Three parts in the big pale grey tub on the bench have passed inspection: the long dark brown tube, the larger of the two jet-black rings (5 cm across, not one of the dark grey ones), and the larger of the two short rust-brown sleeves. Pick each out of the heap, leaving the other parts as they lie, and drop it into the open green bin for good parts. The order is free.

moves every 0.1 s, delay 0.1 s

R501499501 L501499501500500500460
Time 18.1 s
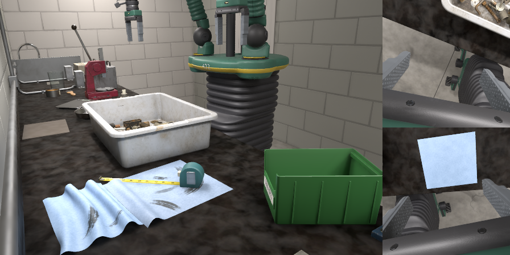C518 R426510665500600500439500580110e500432688 L535513522500600500439500580110e568433592

L497500502500502500460
R502499502 L492503504500504500460
R503499504 L484508507500508500460
R503499505 L475513510500512500460
R504498506 L468517512500515500469
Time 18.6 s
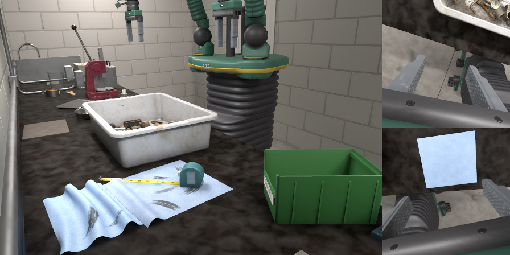C518 R427511666500600500439500580110e501431688 L528517525500600501449500586050e566434592

R506498507 L463519513500517500500
R507499509 L461520514500518501500
R508499510 L461520514499518501500
R509498511 L462520515499518501500
R509498511 L462520515500518501500
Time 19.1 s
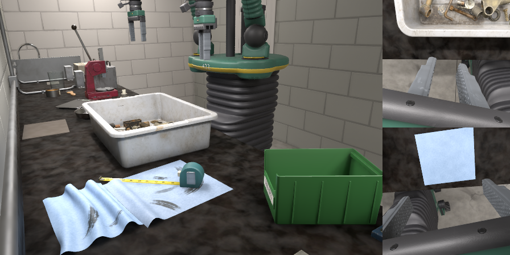C518 R430510670500600500439500580110e506430689 L508528532501600500480500598034e558437588

R510499512 L462520514500518501500
R510499513 L461520513500518500500
R510499513 L461520514500518500500
R510498512 L461520514500518501500
R511499513 L462520514499518501500
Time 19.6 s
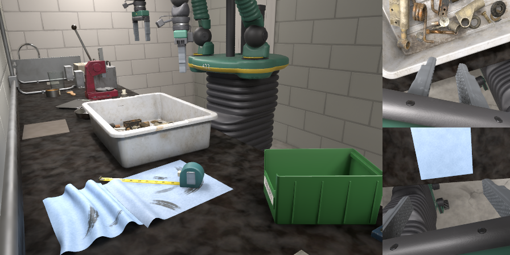C518 R435511676500600500439500580110e511429691 L486540540501600501514499599034e546444582

R511498514 L462520513499518501500
R511498513 L461522514500518501500
R511499512 L460524514500518501500
R510499512 L462526513500518501500
R510499512 L466528512500518501500
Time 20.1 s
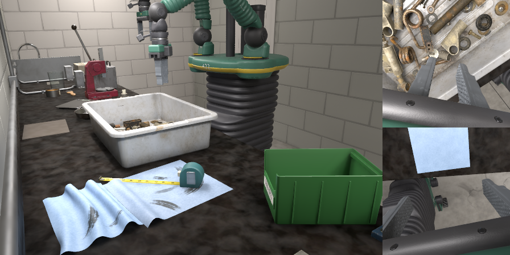C518 R441511683500600500439500580110e517429693 L465553547501600501546499589034e531457579

R510498511 L471529510499518501500
R510498510 L476529509499518501500
R509498510 L481530507500518501500
R508498509 L486532505500518501500
R507499507 L491532503500517501500
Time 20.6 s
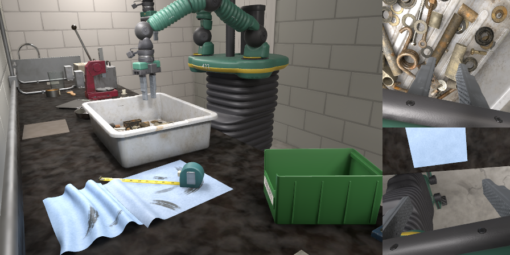C518 R445510688500600500439500580110e522429694 L453570552501600501573499569034e520472577

R506499505 L495530501499516501500
R504498504 L498524501499513501500
R504498503 L500518501500509501500
L501510500
L501503499500501501500
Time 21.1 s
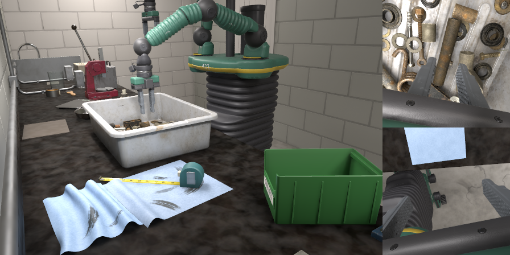C518 R446510690500600500439500580110e524429694 L451583553500600500585500552034e517480575

hold
L502498500
hold
hold
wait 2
R503497500 L502497500
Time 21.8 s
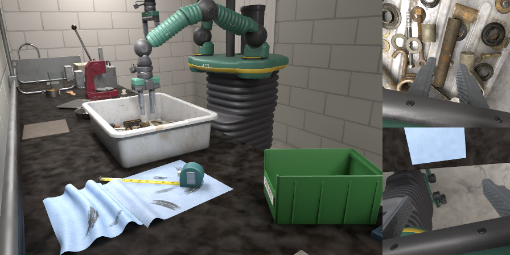C518 R446510690500600500439500580110e524429694 L451583553500600500585500552034e518479575

hold
hold
hold
hold
L501504500
L501511500
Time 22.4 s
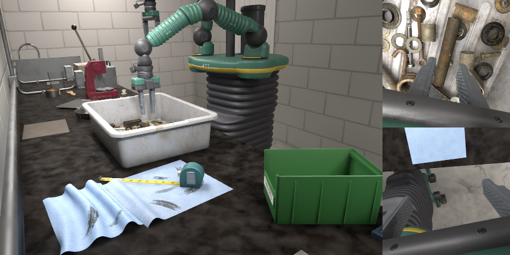C518 R447510690500600500439500580110e524429694 L451583552500600500585500552034e518479575

L501520500
L500526500
L500527501
L500523501
L501517501
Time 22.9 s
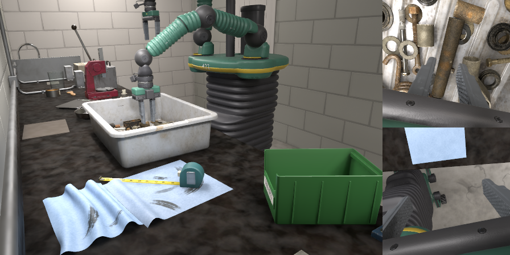C518 R447510690500600500439500580110e524429694 L451595552500600500585500552034e515488574

L502512500
L501509500
L501508500
L501504500
hold
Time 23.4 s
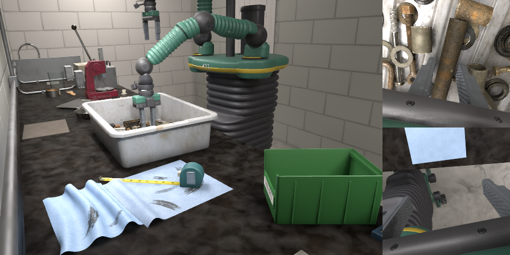C518 R447510690500600500439500580110e524429694 L450602553500600500585500552034e514492574

hold
L502498500500500500466
hold
hold
hold
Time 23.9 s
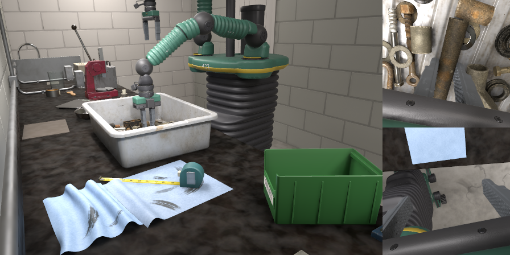C518 R447510690500600500439500580110e524429694 L451602552500600500585500552025e514492574

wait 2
L501494502
L501488503
L501480502
L501473502
L501462501
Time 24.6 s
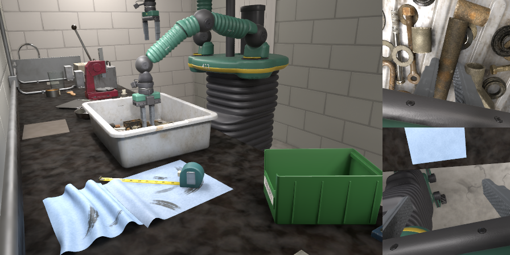C518 R447510690501600500439500580110e524429694 L450596553500600500585500552025e515486574

L501453500
L502447500
L502446501
L502449501
L501454500
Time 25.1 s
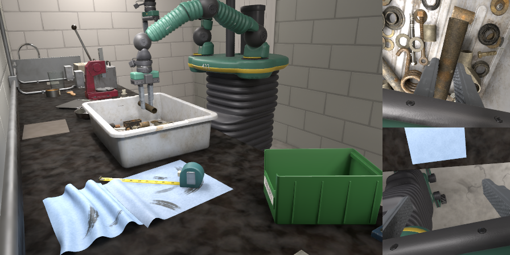C518 R447510690501600500439500580110e524429694 L450571553499600500585500552025e520472577

L501465500
L501477500
L501489500
L501495500
hold
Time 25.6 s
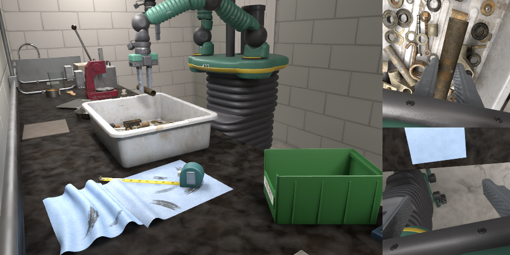C518 R447510690500600500439500580110e524429694 L450559553500600500585500552025e522468578

hold
B502503500
B506511500
B512523500
B518534500
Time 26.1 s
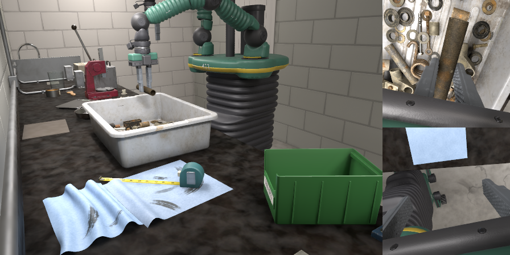C518 R447511687501600499439501580110e525429689 L451558550500600499585500552025e523468572

B522543500
B526550499
B528553499
B528553500
B526550500
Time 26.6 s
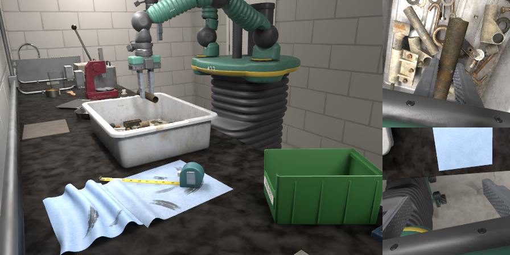C518 R454510652500600500439500580110e531429658 L457559516500600501585500552025e528468541

B524544500
B520537500
B515527500
B509516500
hold
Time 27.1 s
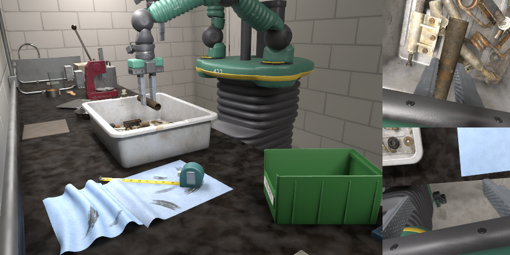C518 R457510631500600501439499580110e533429638 L460559495500600501585500552025e531468521

hold
hold
hold
hold
hold
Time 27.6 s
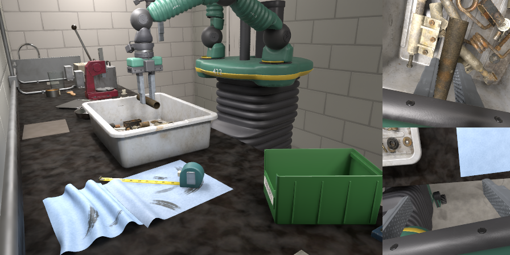C518 R456510634501600500440501580110e533429638 L459558498500600500585500552025e531468521

hold
hold
hold
R501499502
R501499501
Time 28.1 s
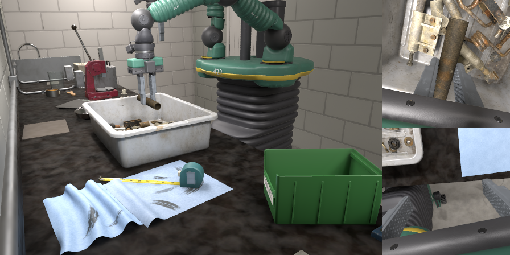C518 R456510633500600500440500580110e534429637 L460559497500600500585500552025e531468521

L505498496500499500500
L512498490499497501500
L522498481499495501500
L532498474498493501500
L539498467498491501500
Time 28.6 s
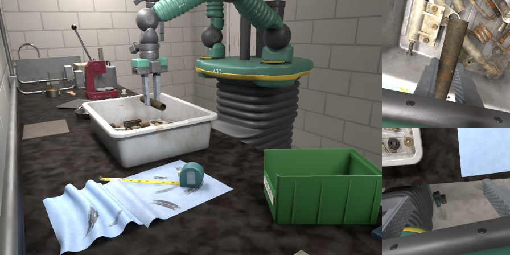C518 R456510633501600500440500580110e533429638 L467559489499600498582502558025e537463519

L543498463498490501500
L544499461498490501500
L543499461497490502500
L543498462497489502500
L543498462497489501500
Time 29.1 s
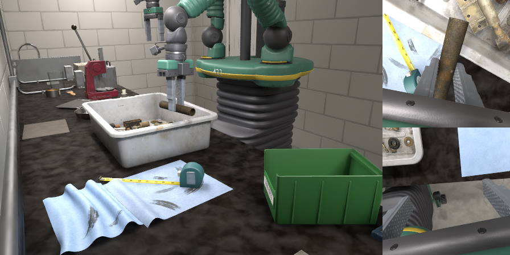C518 R456510633501600500440500580110e533429638 L489559468496600493569508572025e550456513

L543498463497490501500
L543498462497490501500
L543498462497489501500
L543499462497489501500
L543499462497490502500
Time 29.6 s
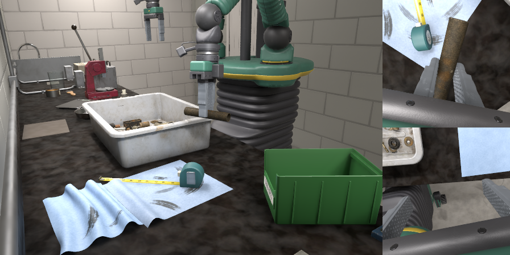C518 R456510633500600500440500580110e533429638 L511559447496599488553513584025e560454508

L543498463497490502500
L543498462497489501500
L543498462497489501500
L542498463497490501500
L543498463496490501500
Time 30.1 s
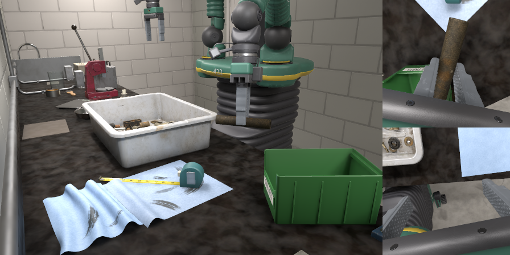C518 R456510633500600500440500580110e533429638 L534559426496598482536518592025e569457501

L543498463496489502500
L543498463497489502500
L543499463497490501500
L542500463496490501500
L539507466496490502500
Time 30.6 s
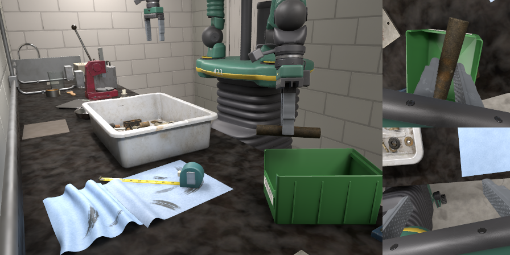C518 R457510633500600500440500580110e533429638 L556560404497597477516524596014e577466492

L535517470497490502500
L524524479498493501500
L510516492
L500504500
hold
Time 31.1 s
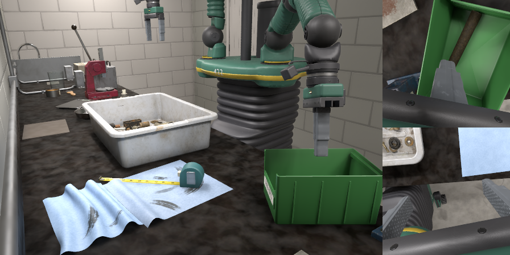C518 R457510632500600500440500580110e533429638 L567568394497597474506526596000e581477486

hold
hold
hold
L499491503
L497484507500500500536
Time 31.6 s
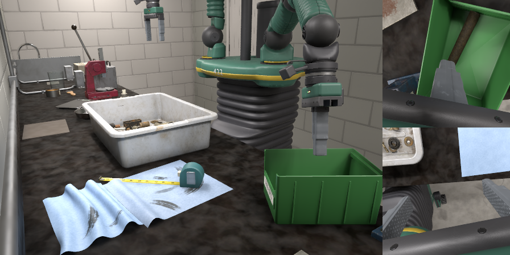C518 R456510633500600500440500580110e533429638 L566567395498596474506526596000e580476486

L490479519501499500500
L482480532501497500500
L476485541501496500500
L472491547502497501500
L471495548503497501500
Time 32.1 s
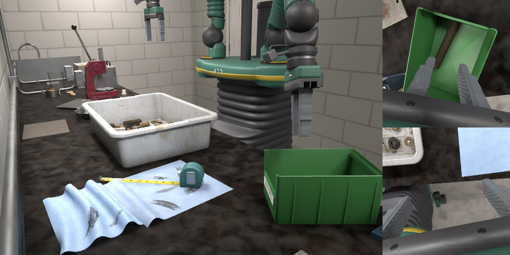C518 R456510633500600500440500580110e533429638 L556560412498597475502525597036e576459497

L472498548503496500500
L472499548503496500500
L471499548502497500500
L472499549502497500500
L472498549503496501500
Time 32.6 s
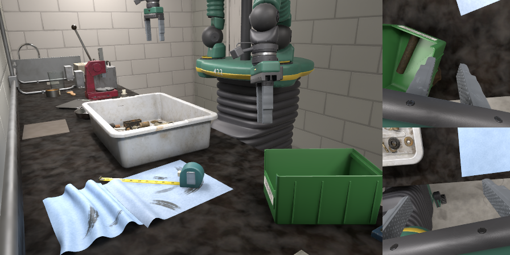C518 R456510633500600500440500580110e533429638 L542560437500598478496522597036e568448511

L471498548503496501500
L471499548503496500500
L472499548503497500500
L472499548503497500500
L472499548502496501500
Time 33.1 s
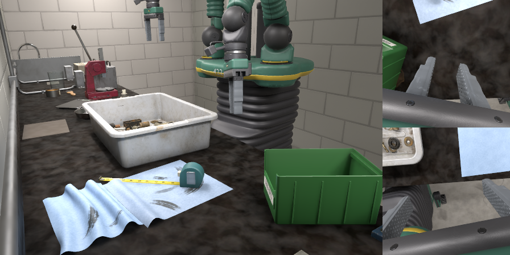C518 R456510633500600500440500580110e533429638 L527560463500598482489518598036e562442523

L471498547502496501500
L472498547502497500500
L472499547503497500500
L472500548503497501500
L472499547502496501500
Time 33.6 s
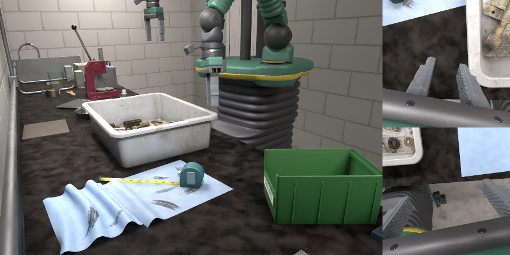C518 R456510633500600500440500580110e533429638 L512560488501599485482515597036e557439534

L472498547502496500500
L472498548503497500500
L472499548503497501500
L472499547502496501500
L473499547502496501500
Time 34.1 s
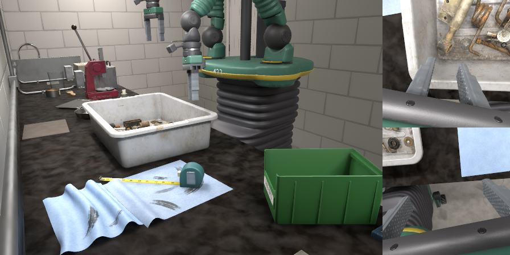C518 R456510633500600500440500580110e533429638 L497560514501599488475512596036e551440543

L473499547502497501500
L473499547502497501500
L472499546503497501500
L472499546503497500500
L472499547502496500500e483512504
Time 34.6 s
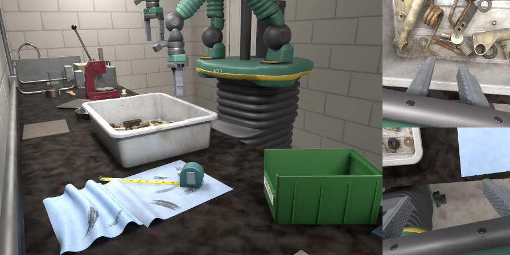C518 R456510633500600500440500580110e533429638 L482560539502600492469508595036e543444550

L473500547502496501500e483513498
L473501546502497501500e481516497
L473504545502497501500e478520498
L474510544503496502500e475525498
L476520541503496502500e473530497
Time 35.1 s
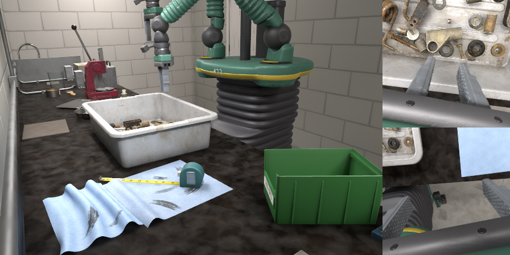C518 R456510633500600500440500580110e533429638 L467562564501600495462505592036e531454550

L479529536503496501500e472535497
L486536525503495501500e476534497
L493539514503496502500e482528498
L498532506502497502500e489519499
L501521501
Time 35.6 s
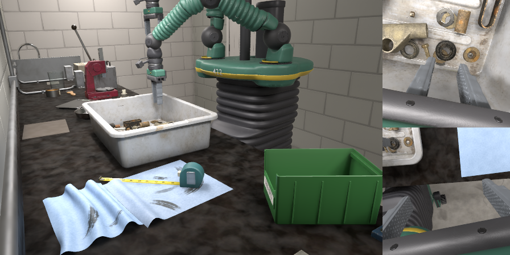C518 R456510633500600500440500580110e533429638 L460581577501600500455501589036e520470550

L502510499
hold
hold
hold
hold
L502504499
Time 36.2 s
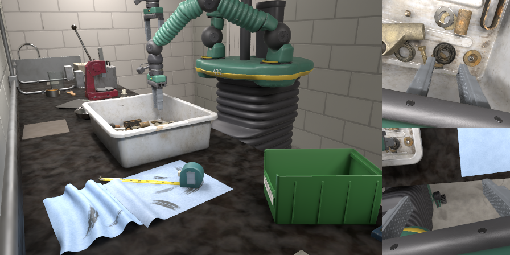C518 R456510633500600500440500580110e533429638 L460583577500600500455500589036e519471550

L502511499
L503519499e494514497
L503525498
L503525498
L501521500
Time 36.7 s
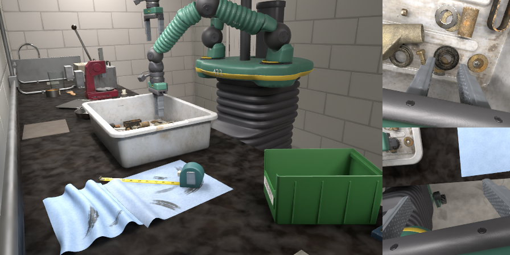C518 R456510633500600500440500580110e533429638 L461594576500600500455500589036e516478549

L501516500
L502512500e496511497
L502509500
L501508499
L501504499
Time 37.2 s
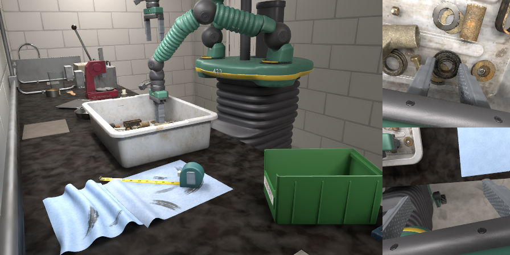C518 R456510633500600500440500580110e533429638 L461602576500600500455500589036e514483549

hold
hold
hold
L501499500500500500464
hold
hold
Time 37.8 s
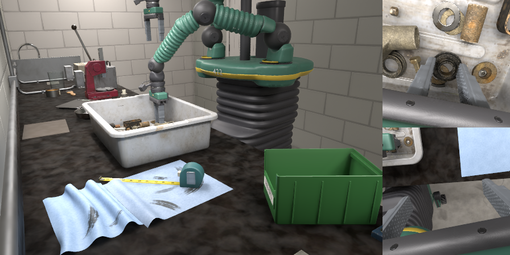C518 R456510633500600500440500580110e533429638 L461602576500600500455500589024e514483549

hold
hold
hold
L501493500
L501487500
L502482500
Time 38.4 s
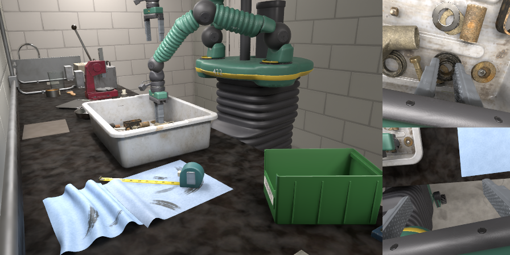C518 R456510633501600500440500580110e533429638 L461600576500600500455500589024e515482549

L502478500
L502472500
L501468500
L502473500
L502481500
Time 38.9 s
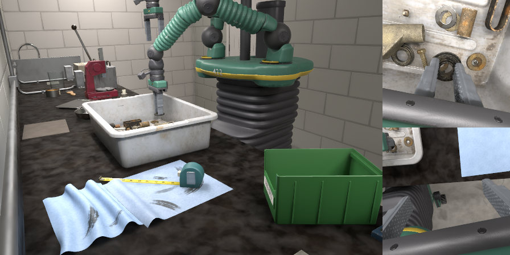C518 R456510633501600500440500580110e533429638 L461587576500600500455500589024e519473548

hold
L501496500
hold
hold
L501490500
L502480499
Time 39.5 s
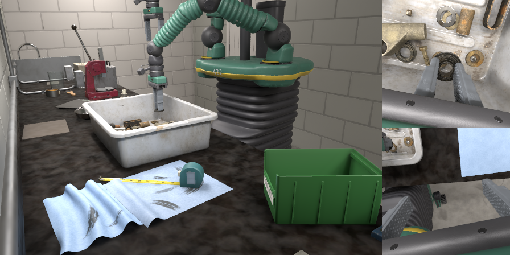C518 R456510633501600500440500580110e533429638 L461585576500600500455500589024e520471548

L504467496
L507457491499500500500e515477492
L516456480498500500500
L523462469
L529473461499500499500
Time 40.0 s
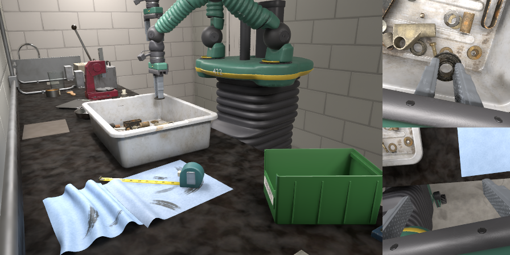C518 R456510633501600500440500580110e533429638 L465566570499600498455501589024e530457543

L533483455499500499500
L534491453498500499500
L535495453
L535498453e528487483
L535499453499500500500e527489484
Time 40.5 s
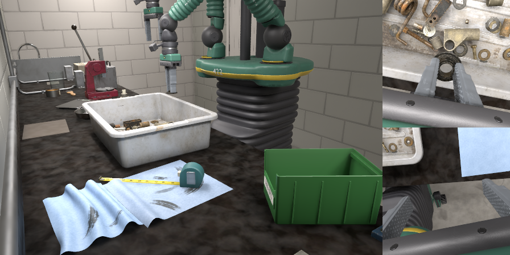C518 R456510633501600500440500580110e533429638 L481560546500600496455503589024e546446534

L534499453498500500500e526489487
L534498453e525490490
L534498453e524492491
L535498453499500499500e523494492
L535499454498499499500e522495492
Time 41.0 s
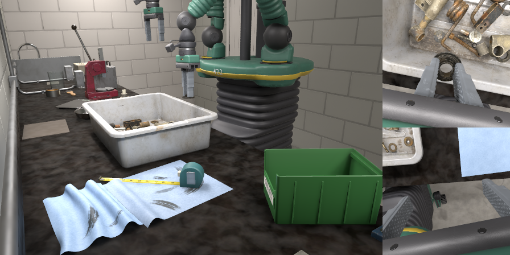C518 R456510633501600500440500580110e533429638 L498560520499600495455504589024e560441528

L534499454
L534498453498500500500
L534498453
L534499454
L534499454498500500500
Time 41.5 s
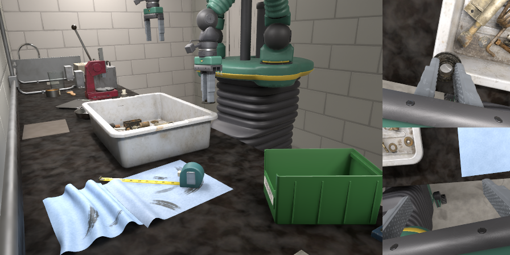C518 R456510633501600500440500580110e533429638 L516560494499600493455506589024e571440522

L534499454
L534498454498500500500
L534498454e518507483
L533498454498500500500
L534498454
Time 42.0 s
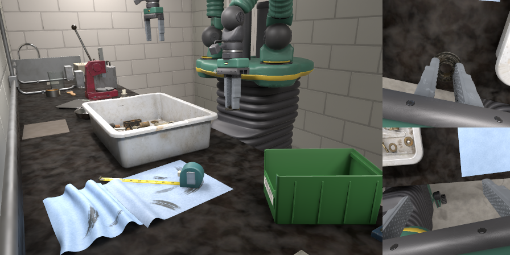C518 R456510633500600500440500580110e533429638 L533560469499600491455508589024e580442515

L534498454498500500500
L533498454
L533498454498499500500
L534499454
L534498454498500499500e516519480
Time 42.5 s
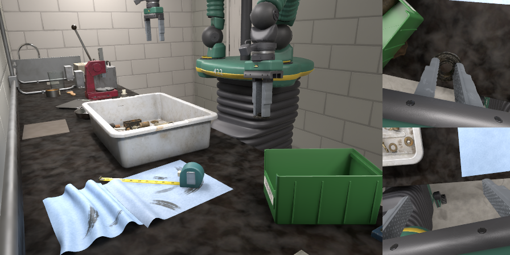C518 R456510633500600500440500580110e533429638 L550560443499599489454509589024e588450504

L533498454497500499500
L533498455
L533498455498500500500
L532500455498500500500
L531506456
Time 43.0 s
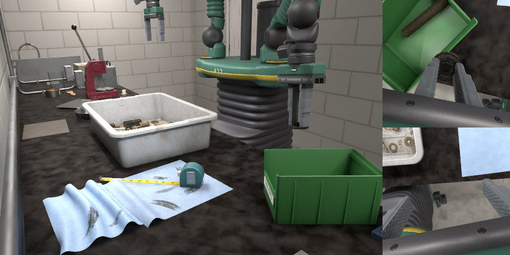C518 R456510633500600500440500580110e533429638 L567560418499599487455511588024e595463493

L528515460497500500500
L520526472
L511536484
L504541494
L500542500
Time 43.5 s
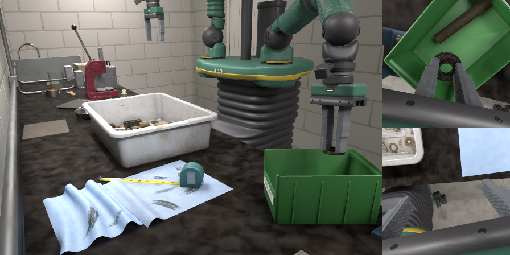C518 R457510633500600500440500580110e533429638 L579574402499599485455513588024e596482484

L498538502
L498532502
L499524501
L500517501
L500508502
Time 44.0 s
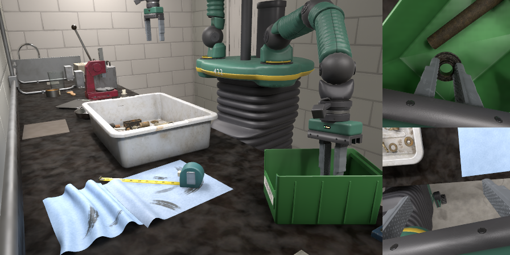C518 R456510633500600500440500580110e533429638 L578592401499599485455513588024e594492481

hold
hold
hold
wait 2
L500498502
L499498503
